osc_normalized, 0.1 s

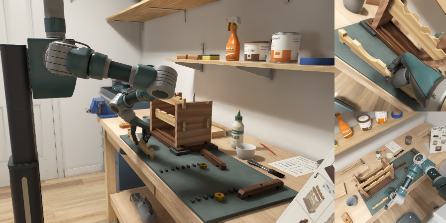R 394 31 33, -1 0 -100, 99 11 -1, 8, tips 15 33 124, 21 56 126, 4 56 125, -13 52 122, -28 52 109. Base. Camera -15 -1171 448, 41 89 -21, 91 -42 1

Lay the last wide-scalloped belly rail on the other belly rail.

[-0.001, -0.002, 0.016, 0.000, 0.000, 0.000, 1.00, 0.000, 0.000, 0.000, 0.000, 0.000, 0.000, 0.000, 0.000, 0.000, 0.000, 0.000, 0.000, 0.000, 0.000, 0.000, 0.000, 0.000, 0.000]
